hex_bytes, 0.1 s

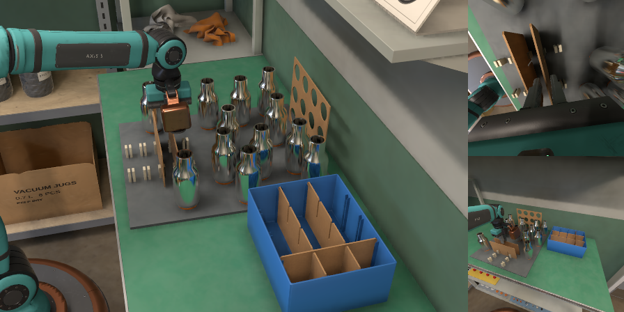R -167 816 1252, 0 100 0, 98 0 22, 20. Base. Camera 937, 0 59 81, 100 0 0

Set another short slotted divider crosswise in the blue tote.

8007FE809800800800D1D800800800
